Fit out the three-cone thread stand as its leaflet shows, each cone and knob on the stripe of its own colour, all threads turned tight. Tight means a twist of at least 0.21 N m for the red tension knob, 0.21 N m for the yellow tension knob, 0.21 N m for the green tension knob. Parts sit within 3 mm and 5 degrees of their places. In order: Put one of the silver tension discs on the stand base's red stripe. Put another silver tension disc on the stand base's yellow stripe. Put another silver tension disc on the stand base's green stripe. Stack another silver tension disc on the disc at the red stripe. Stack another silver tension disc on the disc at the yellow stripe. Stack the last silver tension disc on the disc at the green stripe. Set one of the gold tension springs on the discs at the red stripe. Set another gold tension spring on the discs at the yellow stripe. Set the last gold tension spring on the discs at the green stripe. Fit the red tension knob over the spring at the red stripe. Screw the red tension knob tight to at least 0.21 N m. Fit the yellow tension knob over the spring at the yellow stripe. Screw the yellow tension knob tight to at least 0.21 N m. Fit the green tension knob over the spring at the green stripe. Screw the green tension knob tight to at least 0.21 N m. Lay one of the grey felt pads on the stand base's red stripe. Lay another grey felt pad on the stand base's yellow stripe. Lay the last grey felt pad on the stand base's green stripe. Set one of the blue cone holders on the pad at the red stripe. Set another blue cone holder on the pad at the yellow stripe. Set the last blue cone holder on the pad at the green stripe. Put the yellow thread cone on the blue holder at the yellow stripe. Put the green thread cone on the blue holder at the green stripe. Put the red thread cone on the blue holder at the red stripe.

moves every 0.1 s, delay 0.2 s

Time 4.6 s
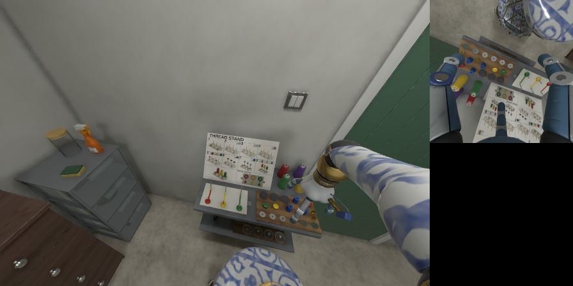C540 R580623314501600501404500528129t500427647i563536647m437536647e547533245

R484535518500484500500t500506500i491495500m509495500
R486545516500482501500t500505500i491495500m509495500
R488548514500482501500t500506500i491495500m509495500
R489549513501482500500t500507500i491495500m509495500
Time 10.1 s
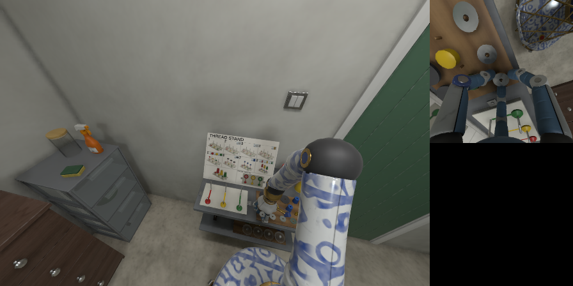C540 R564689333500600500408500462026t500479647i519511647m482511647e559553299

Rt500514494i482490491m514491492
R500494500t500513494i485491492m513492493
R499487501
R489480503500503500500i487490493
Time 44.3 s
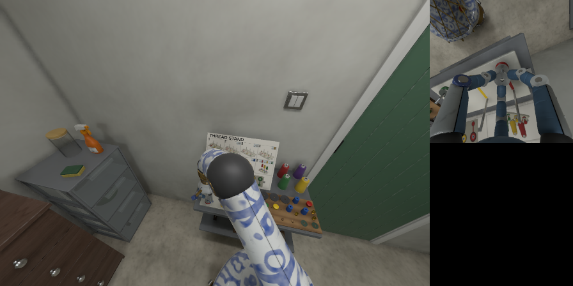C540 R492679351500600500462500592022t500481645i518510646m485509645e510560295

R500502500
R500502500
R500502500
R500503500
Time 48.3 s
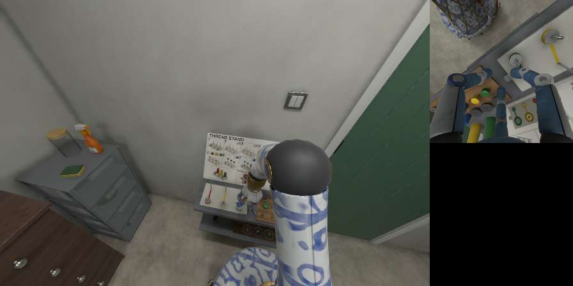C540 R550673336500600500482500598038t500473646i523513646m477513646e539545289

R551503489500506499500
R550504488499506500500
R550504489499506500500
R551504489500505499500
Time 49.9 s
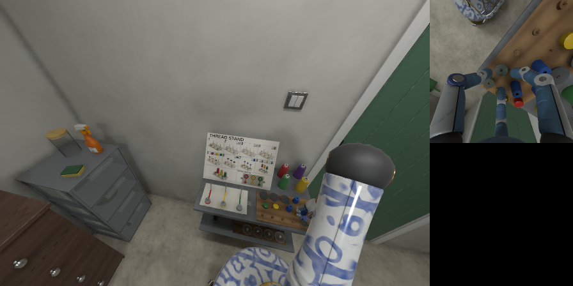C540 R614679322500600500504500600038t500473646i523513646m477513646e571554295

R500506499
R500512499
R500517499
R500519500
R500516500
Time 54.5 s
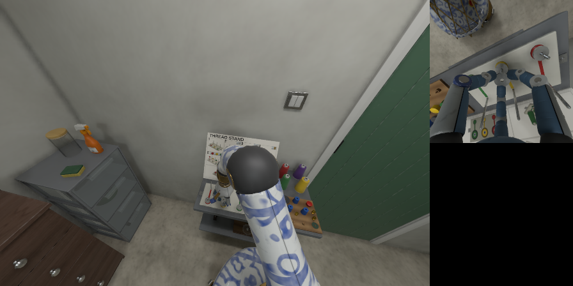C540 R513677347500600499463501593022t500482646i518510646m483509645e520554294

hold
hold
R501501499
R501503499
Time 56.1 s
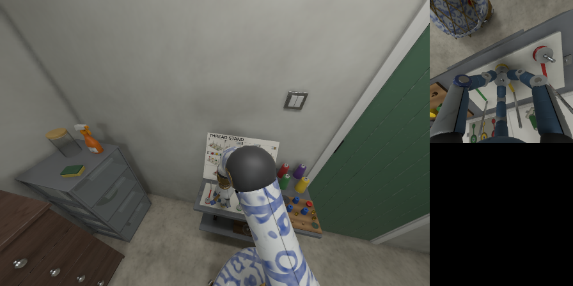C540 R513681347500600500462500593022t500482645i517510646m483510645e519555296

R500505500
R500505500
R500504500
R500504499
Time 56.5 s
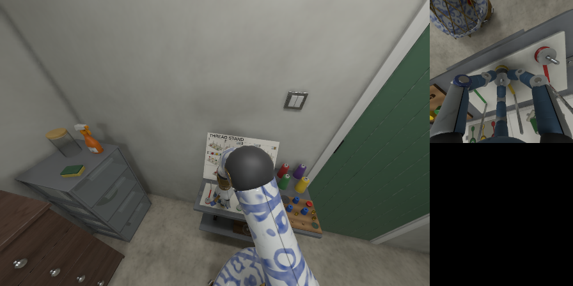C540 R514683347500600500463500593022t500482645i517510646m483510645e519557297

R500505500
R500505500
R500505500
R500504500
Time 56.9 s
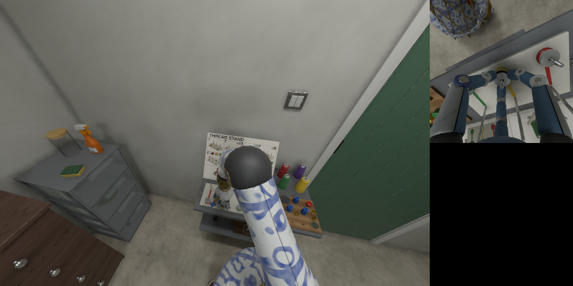C540 R513685347500600500463500593022t500482645i517510646m483510645e519558298

R500503500
hold
hold
R500500500
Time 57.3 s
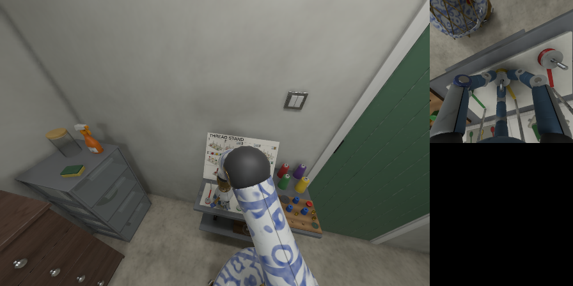C540 R513686347500600500462500593022t500482645i517510646m483510645e519558299

hold
hold
Rt501514494i478488487
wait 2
R500500500500499500500t501507497i488494495m510496496
Rt500500499i499500500m501500500
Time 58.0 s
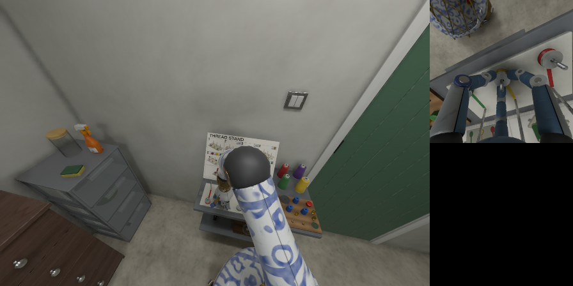C540 R513686347500600500462500593022t500482646i517510646m483510645e519558299

R500500500500499500500t500499500i501500500m499500500
R500498500500499500500t500499500i501501500m499501500
R501491500t500498500i501501500m499501500
R502482499t500498499i502501499m498501499
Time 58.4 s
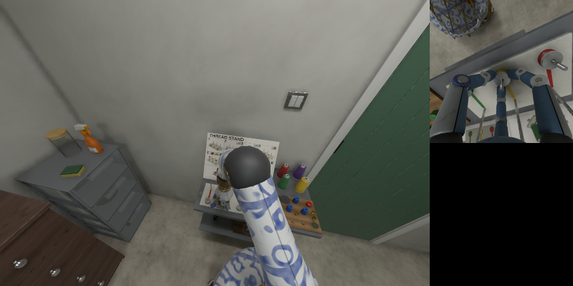C540 R513686347500600500461500592026t500480646i519511647m481510646e519558299

R507471498500501500500t500496499i503502499m497502499
R514464495500503500500t500496500m497502500
R527470491500505500500i502501501
R539481488500506500500t500498501m498501501
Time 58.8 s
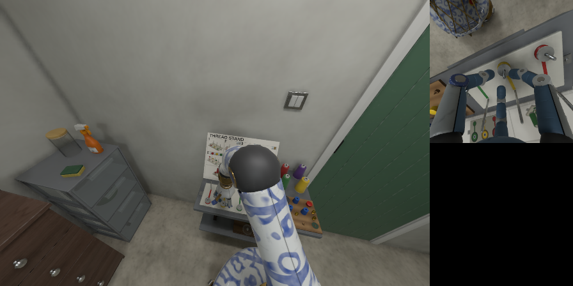C540 R517675345500600500463500593033t500476645i522513646m479512645e523551292

R546491487500507500500t500498501i501501501
R550498486500507500500
R551502486499507499500
R551504487499507499500
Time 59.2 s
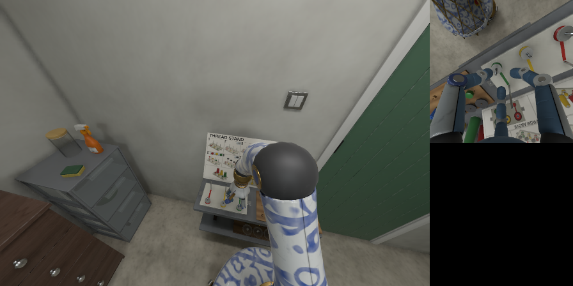C540 R536670340499600501472499596037t500474646i523513647m477513646e533545287

R551504489500507500500
R551504489500507500500e518500504
R551504489500507499500
R551504489500507499500
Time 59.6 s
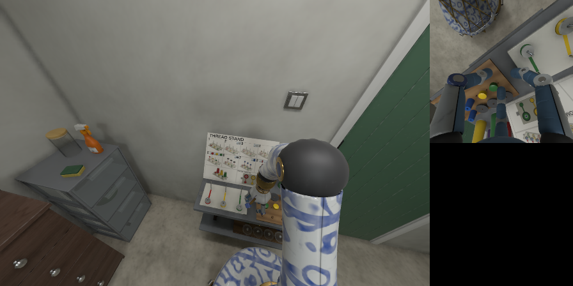C540 R558671335499600500482499598037t500473646i523514647m477513646e542545288

R552505489500507500500
R551505489500507500500
R551504489500508499500
R551504489500507499500
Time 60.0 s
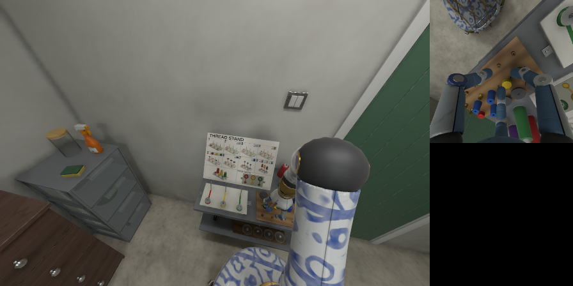C540 R581673330499600501493499600037t500473646i523514647m477513646e552546290

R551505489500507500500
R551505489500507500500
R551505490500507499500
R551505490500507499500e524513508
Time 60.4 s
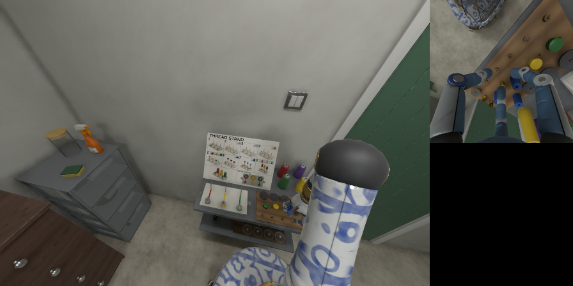C540 R603676325499600500504500600037t500473646i523514647m477513646e564549292

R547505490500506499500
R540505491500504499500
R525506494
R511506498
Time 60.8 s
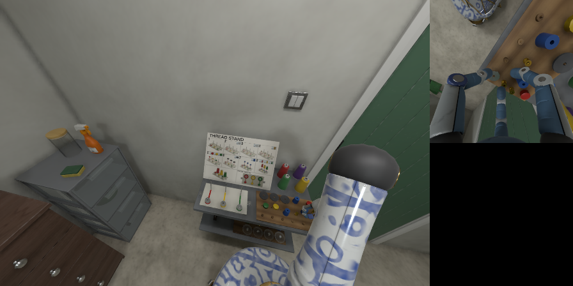C540 R623678320499600500512500599037t500473646i523514647m477513646e575555295

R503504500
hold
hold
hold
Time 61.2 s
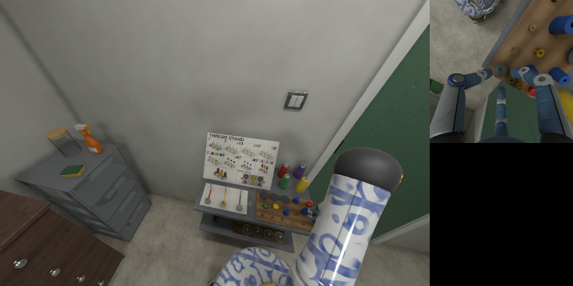C540 R627680320500600500512500599037t500473646i523514647m477513646e578557296

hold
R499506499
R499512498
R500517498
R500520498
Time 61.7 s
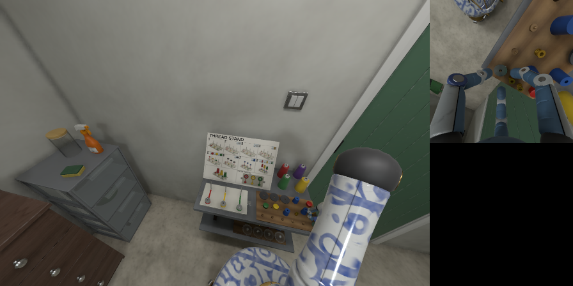C540 R626682320500600500512500599037t500473646i523514647m477513646e579558296

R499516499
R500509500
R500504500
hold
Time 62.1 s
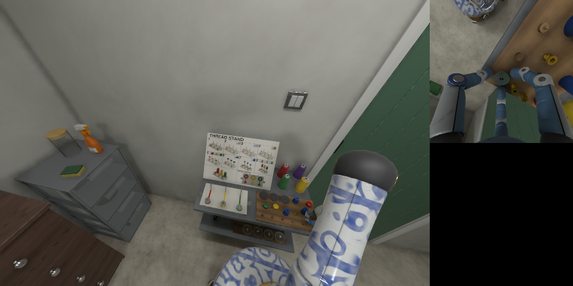C540 R626689319500600500512500599037t500473646i523514647m477513646e582561298

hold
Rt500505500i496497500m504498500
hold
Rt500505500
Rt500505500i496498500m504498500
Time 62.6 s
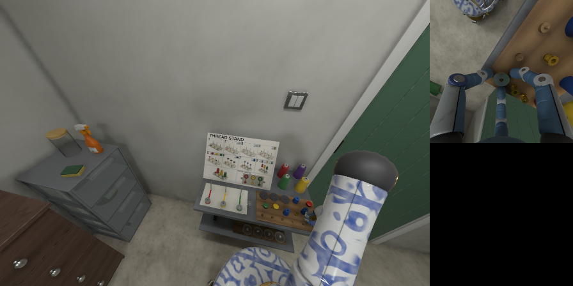C540 R626689319500600501512499599032t500477646i521512647m479512646e582561298

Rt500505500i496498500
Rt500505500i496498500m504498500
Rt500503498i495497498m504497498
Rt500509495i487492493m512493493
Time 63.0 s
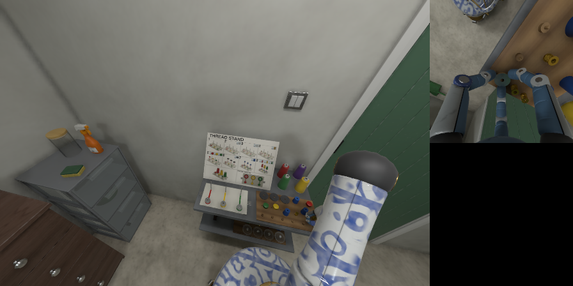C540 R626689319500600501512499599026t500481647i519511647m482511647e582561298

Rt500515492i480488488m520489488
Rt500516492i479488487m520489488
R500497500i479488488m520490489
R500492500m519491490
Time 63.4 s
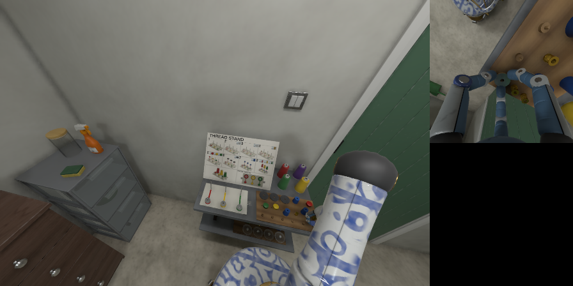C540 R626689319500600500512500599022t500482646i518510646m483508645e582562298

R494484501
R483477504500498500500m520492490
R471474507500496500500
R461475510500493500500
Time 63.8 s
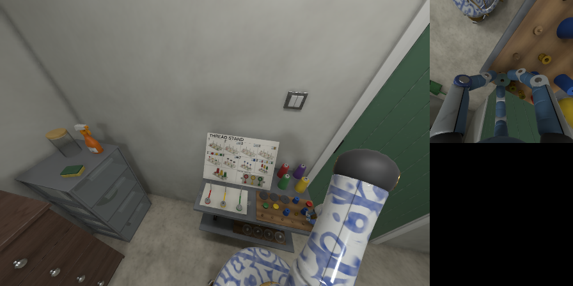C540 R623683320500600501511499599022t500482646i517510646m483508645e577557296

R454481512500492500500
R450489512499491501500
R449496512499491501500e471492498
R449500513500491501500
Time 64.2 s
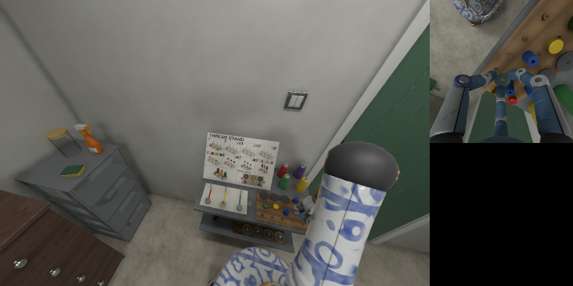C540 R604675325500600501500499600022t500482646i518510646m483509645e564549292

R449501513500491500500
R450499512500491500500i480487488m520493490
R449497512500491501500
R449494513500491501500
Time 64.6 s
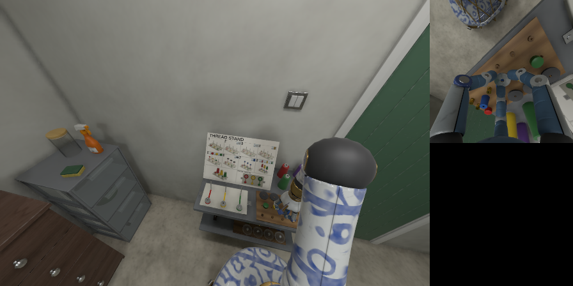C540 R582674331501600500486500599022t500482646i518510646m483509645e552547291

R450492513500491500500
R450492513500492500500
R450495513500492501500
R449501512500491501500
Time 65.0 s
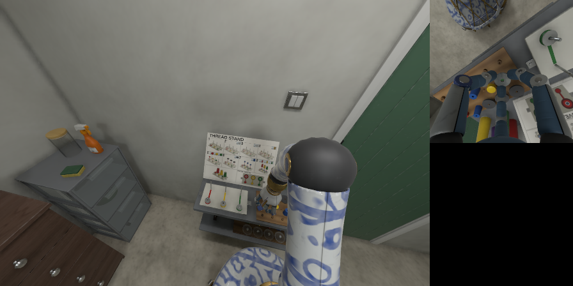C540 R559672336501600500474500596022t500482646i518510646m484510645e542545289

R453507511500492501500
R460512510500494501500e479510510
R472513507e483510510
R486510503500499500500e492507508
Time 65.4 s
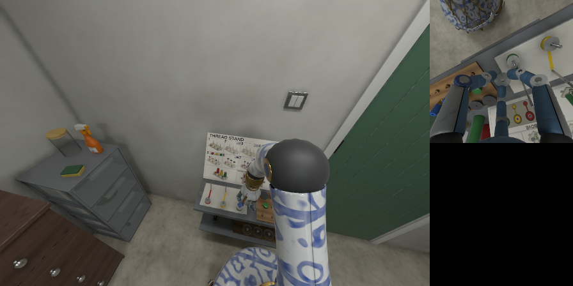C540 R539674341500600500463500593022t500482646i518510646m484510645e533548291

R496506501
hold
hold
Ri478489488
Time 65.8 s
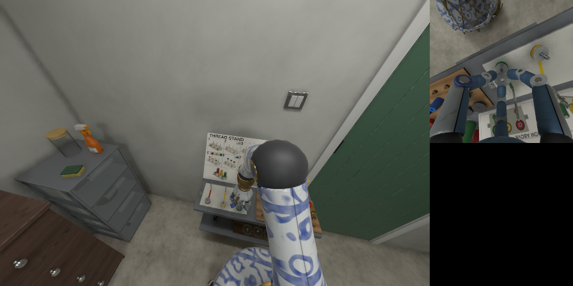C540 R535677342500600500462500592022t500482646i518510646m484510645e531550293

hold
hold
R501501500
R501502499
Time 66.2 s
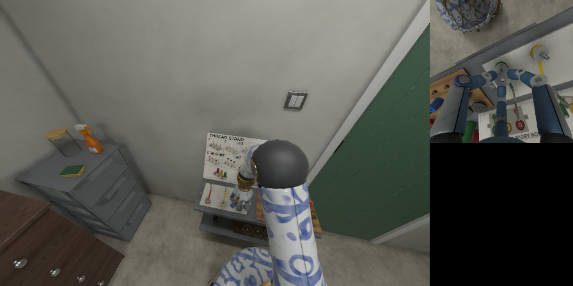C540 R535677342500600500462500592022t500483645i518510646m484510645e531550293

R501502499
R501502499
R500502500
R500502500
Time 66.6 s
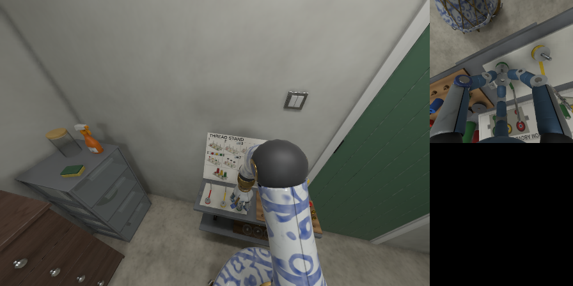C540 R535678342500600500462500592022t500483645i518510646m484510645e531550294

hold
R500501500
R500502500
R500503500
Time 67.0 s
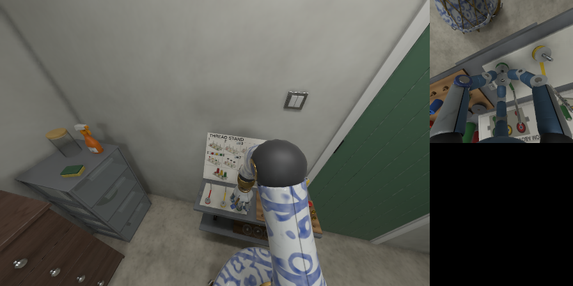C540 R535679342500600500462500592022t500483645i518510646m484510645e531550294

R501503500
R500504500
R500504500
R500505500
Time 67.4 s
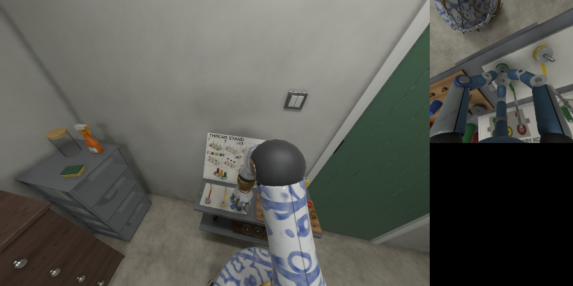C540 R535681342500600500462500592022t500483645i518510646m484510645e531551295

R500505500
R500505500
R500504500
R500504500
